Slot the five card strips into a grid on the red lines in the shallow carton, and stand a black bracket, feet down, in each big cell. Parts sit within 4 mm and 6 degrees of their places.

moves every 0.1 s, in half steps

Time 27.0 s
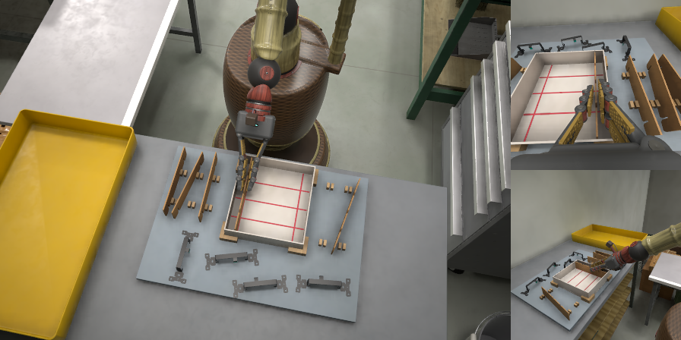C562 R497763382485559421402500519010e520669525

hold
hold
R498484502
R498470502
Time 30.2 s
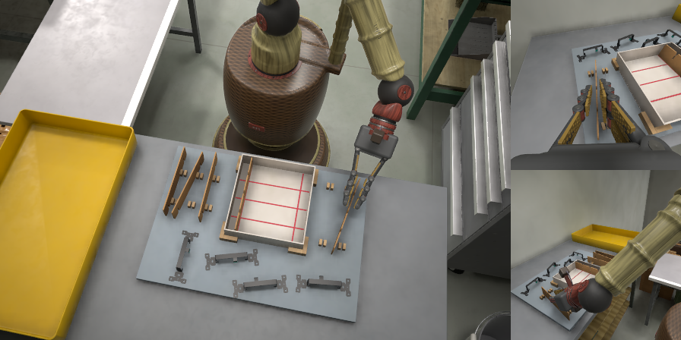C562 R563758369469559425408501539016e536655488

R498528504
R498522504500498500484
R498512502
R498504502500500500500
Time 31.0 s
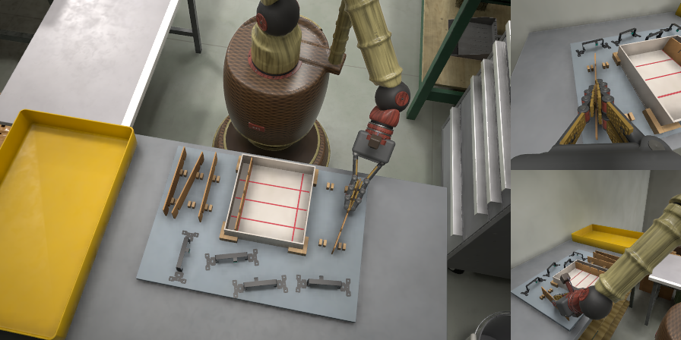C562 R563764369469559425408501539002e537657486

hold
hold
R498476502e496500508
R498454502
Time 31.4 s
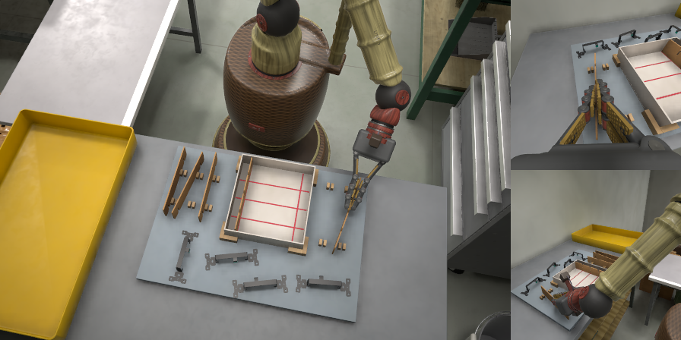C562 R563761368469559425408501538002e537657487

R498430504
R494420504
R472430508502496500500
R444450513502490500500
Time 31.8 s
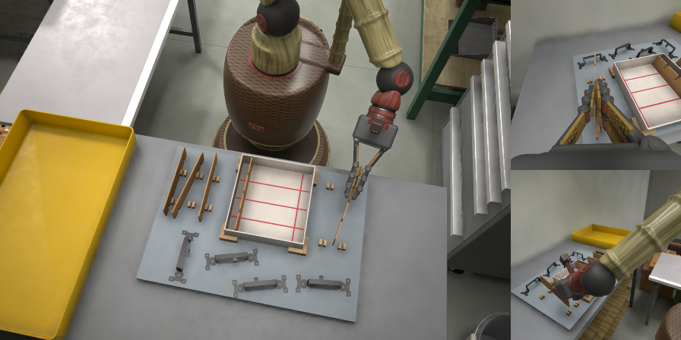C562 R560747369471559425407501536002e531651494

R416472519504484500500
R398490522504480500500
R396500522504480500500
R406504522506482500500
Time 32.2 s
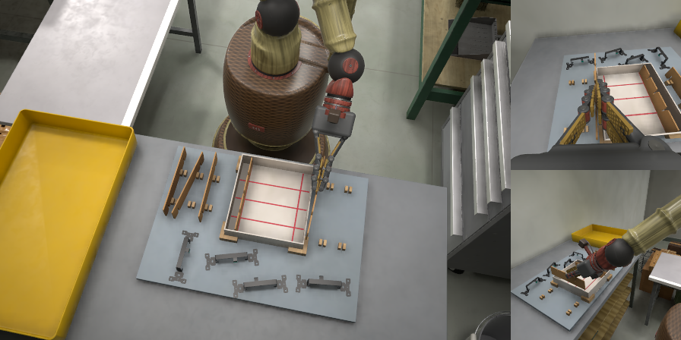C562 R538746374483562423402500522002e520648509

R436512515504488500500
R466518509
R488512504500500502500
R496502504
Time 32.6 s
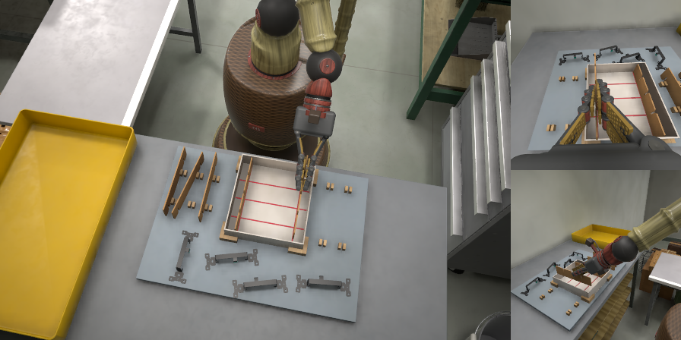C562 R532749375486562423402500518002e518649513

hold
hold
R498502502
R498510500500500498500
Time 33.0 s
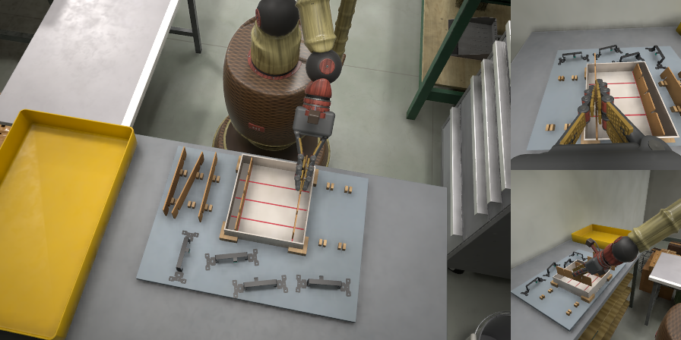C562 R532750375486563423402500518002e518649513

R498512500
R498510498
R498510500498500500500
R498510502496500500500
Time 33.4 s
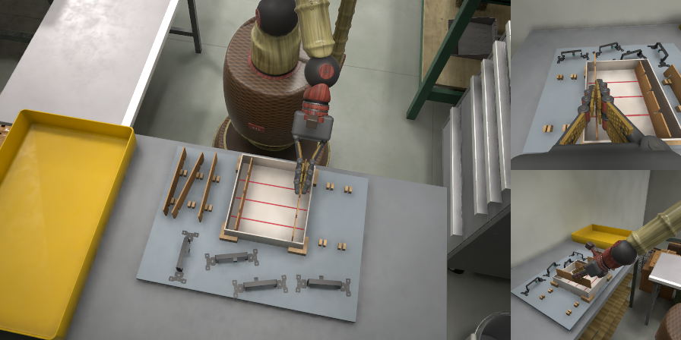C562 R531753374486562423402500518002e519651511

R500512506494500500500
R500514508492500502500
R500522506494498502500
R500526504496498500500
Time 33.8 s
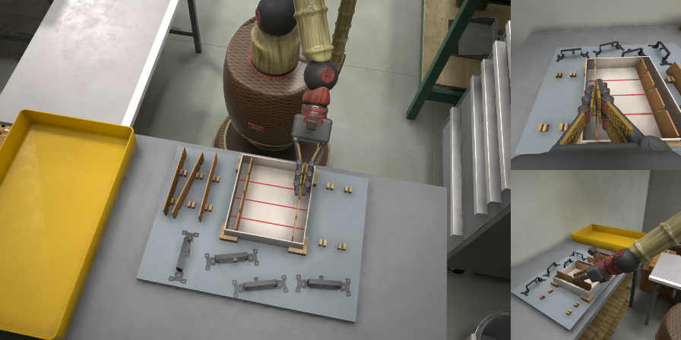C562 R531758375486559420402500517002e518656513

R500526504
R500522504
R498512502
hold
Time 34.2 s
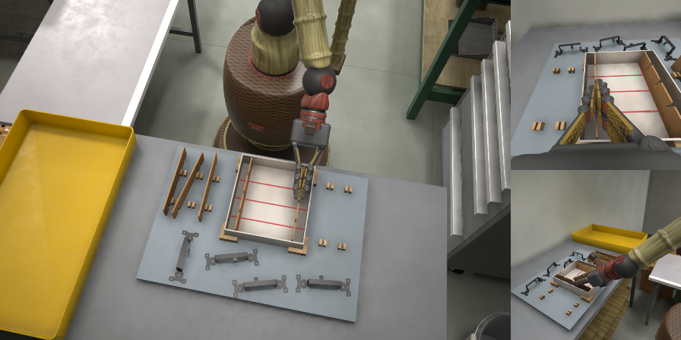C562 R531762375486558420402501517002e519660512

hold
R500496504
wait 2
R500498502
R500502502
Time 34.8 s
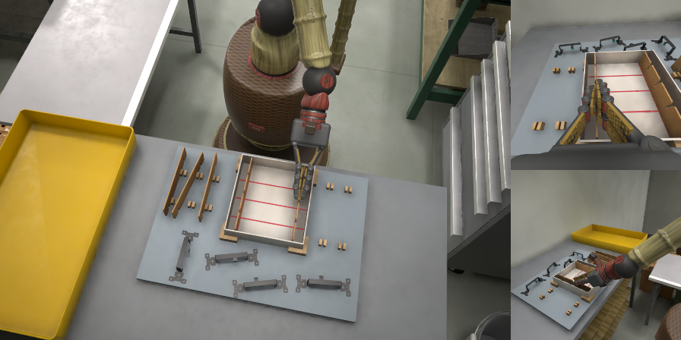C562 R532762375486559420402501517002e519660512

R500504502
R498502502
hold
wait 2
R500498502500502500510
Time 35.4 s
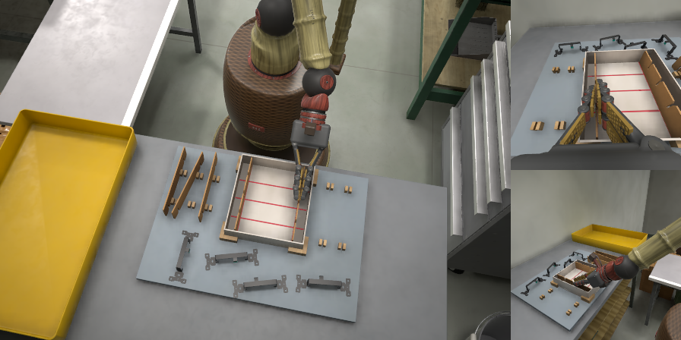C562 R532763375486559420402501517002e519661512

R500498502500502500505
R498498502500500500500
hold
hold
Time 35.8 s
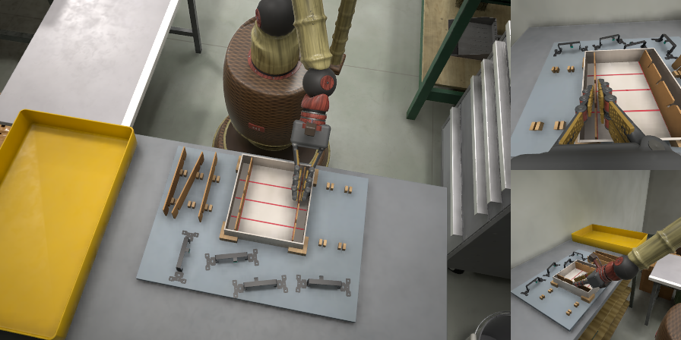C562 R532763375486559420402501518013e519661511

R500496502
hold
hold
hold
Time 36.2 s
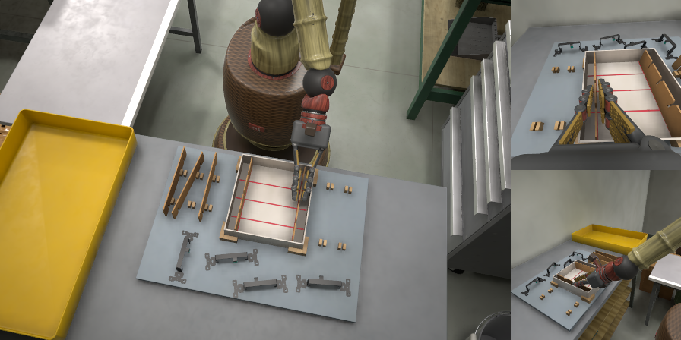C562 R532763375486559420402501518011e519661511

hold
hold
R498494504
R498484504
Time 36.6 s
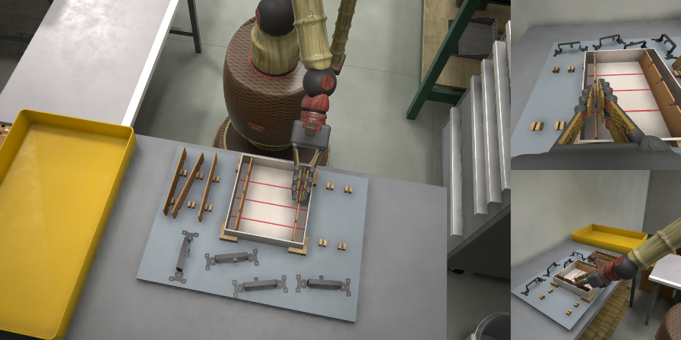C562 R532763375486559420402501518011e519661511

R500472502
R500464502
R500462502
R498458502
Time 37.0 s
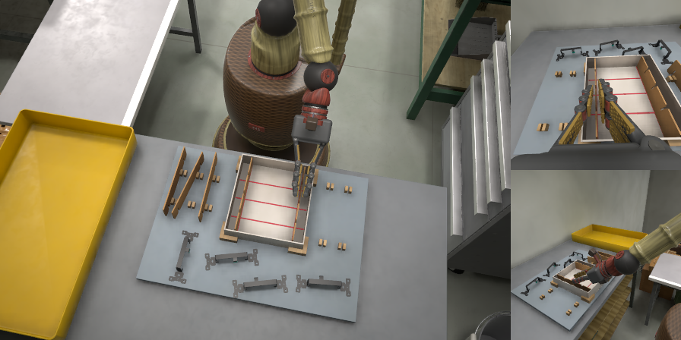C562 R532757375486559420402501518011e518657513

R494452502500500500505
R478454506
R458464507
R432482511
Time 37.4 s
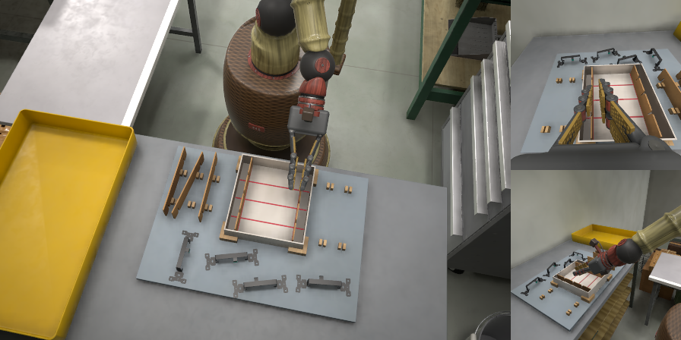C562 R529749376486559420402501518013e517652517

R412494514502500500500
R402500516
R400500516
R400502516
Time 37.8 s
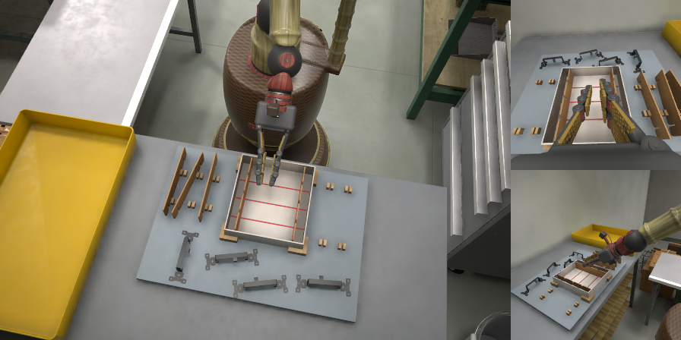C562 R507748379487559421401501517016e518653522

R400502516502502500500
R400502516
R400500514502500500500
R406502516
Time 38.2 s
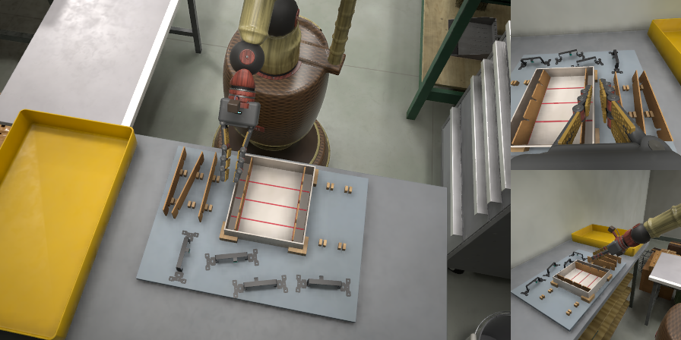C562 R486749381488560421401501517016e521655522

R416506517
R444512511
R472516506
R490512504
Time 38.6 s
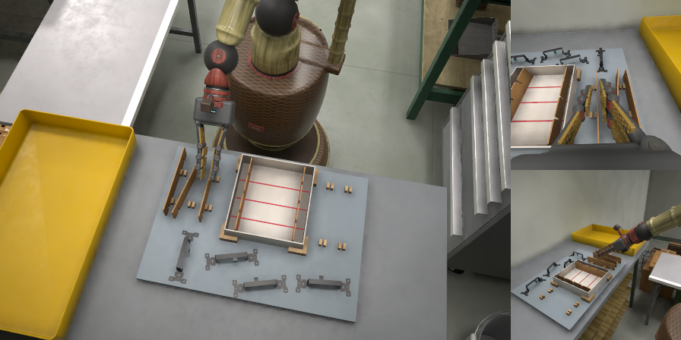C562 R473752383488561421401501517016e521658519

R498500502500502500500
hold
R500498502
hold
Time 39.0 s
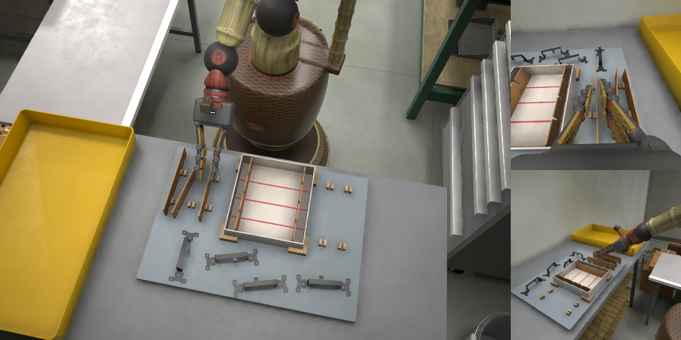C562 R473753383487561422402501517016e520658519

R500510502
R502524500
R500532500
R500530502
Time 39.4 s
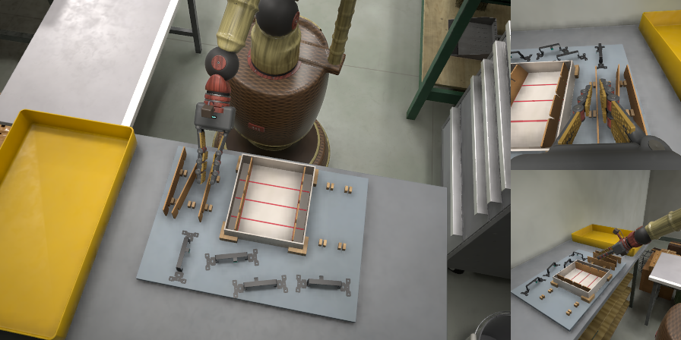C562 R473758383487561422402501517016e520662518

R500526504
R500520502500502500484
R498512502
hold
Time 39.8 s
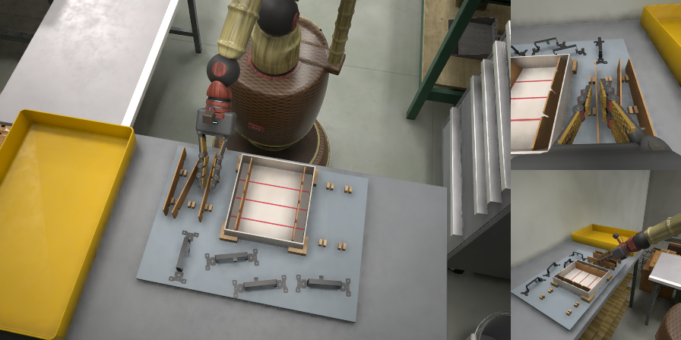C562 R473763383486561422402501518016e520666518

hold
R500498502
hold
hold
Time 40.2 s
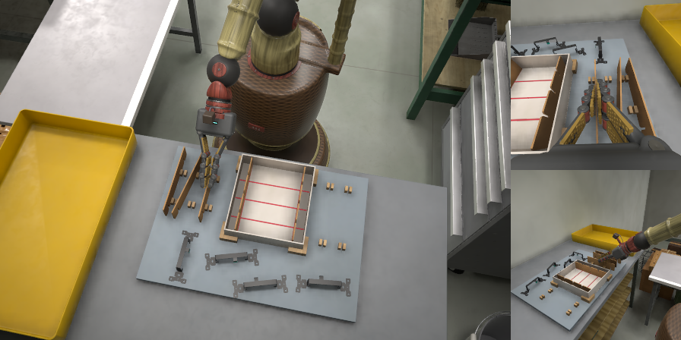C562 R473763383486561422402501518003e520666518

hold
hold
R500480502
R500458502
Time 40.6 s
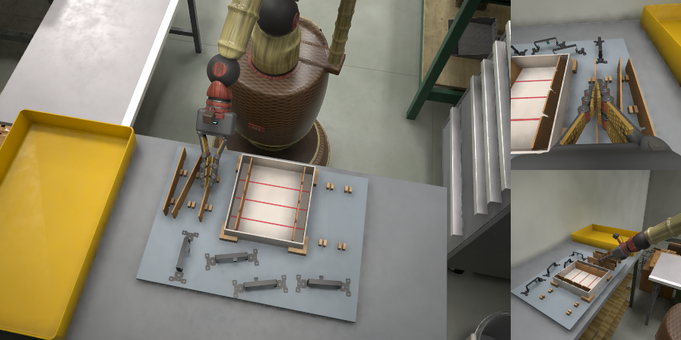C562 R473762383486561422402501518002e520665518

R498432502
R500424502500502500500
R512430496500512500500
R524446492500526500500
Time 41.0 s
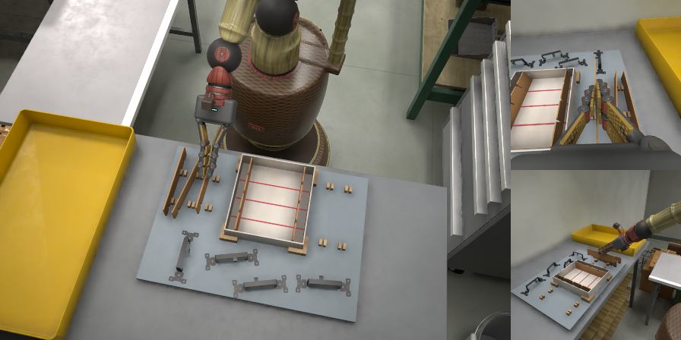C562 R474749383485561422402501520002e520653519

R530468491500534500500
R532486489500536500500
R534496489500536500500
R534496491500536500500
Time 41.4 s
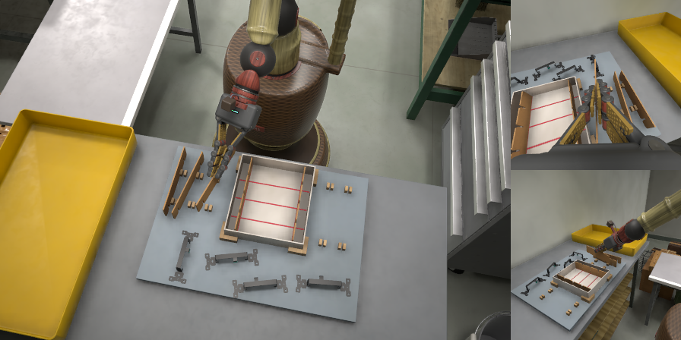C562 R481744380463561430412501547002e518643514

R534496493500538500500
R532496493500538500500
R532498493500536500500
R532498493500536502500
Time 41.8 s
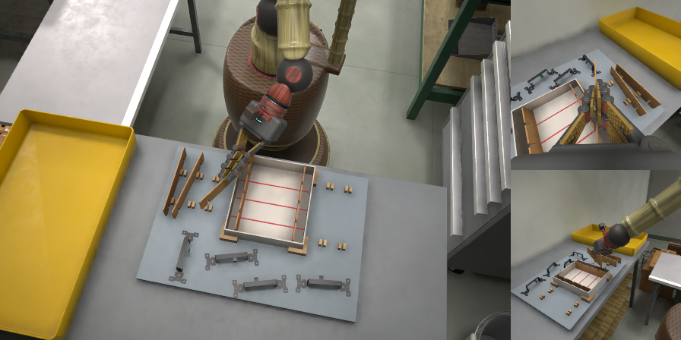C562 R488744378447561441426500567002e519642503

R532498493500536502500
R532498493500538500500
R532498493500538500500
R534498493500536500500
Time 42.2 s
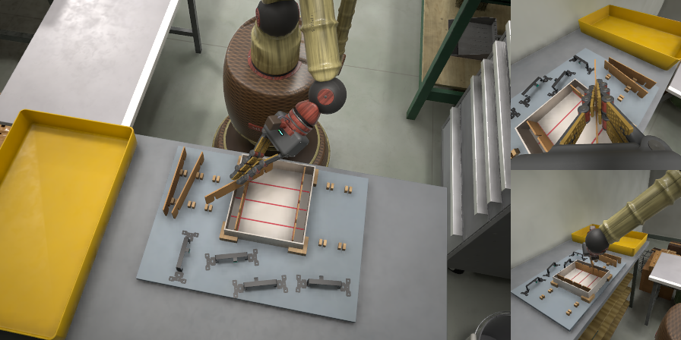C562 R495744376433561458447500585002e524644488

R534498493500536500500
R532498493500538500500
R532498493500538500500
R532498493502536500500
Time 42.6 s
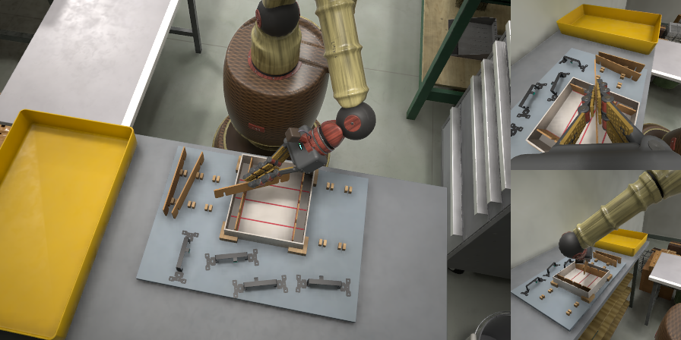C562 R504745374423562482476499597002e530649473

R534498493502536500500
R534498493500538502500
R532500493500538502500
R530504495500534500500
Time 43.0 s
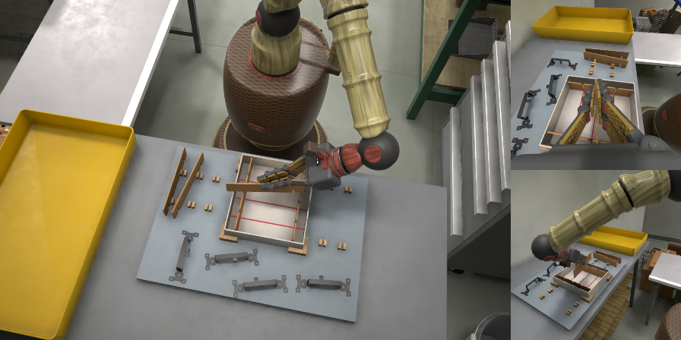C562 R512745372421561505504498600002e536657458

R522510496500526500500
R514514500500518500500
R506510502
hold
